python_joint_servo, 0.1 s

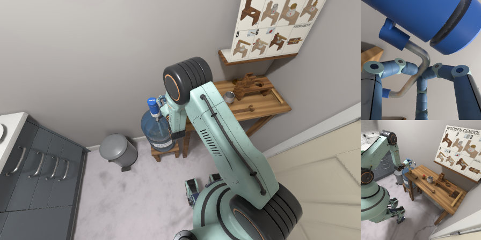R joints -23 52 120 16 -90 -7, 561 190 95, 99 13 -3, 2 6 100, 7, tips 0 -15 131, 3 8 131, -9 8 131. Torso joints 253. Base. Camera 39 195 685, 50 -10 -86, -20 -98 0
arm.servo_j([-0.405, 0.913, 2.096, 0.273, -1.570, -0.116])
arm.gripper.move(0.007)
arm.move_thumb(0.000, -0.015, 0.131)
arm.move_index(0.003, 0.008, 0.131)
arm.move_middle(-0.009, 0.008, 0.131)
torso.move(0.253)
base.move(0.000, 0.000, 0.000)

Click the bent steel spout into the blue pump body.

arm.servo_j([-0.418, 0.935, 2.077, 0.284, -1.568, -0.117])
arm.gripper.move(0.000)
arm.move_thumb(0.000, -0.009, 0.128)
arm.move_index(-0.004, -0.005, 0.124)
arm.move_middle(-0.001, 0.000, 0.125)
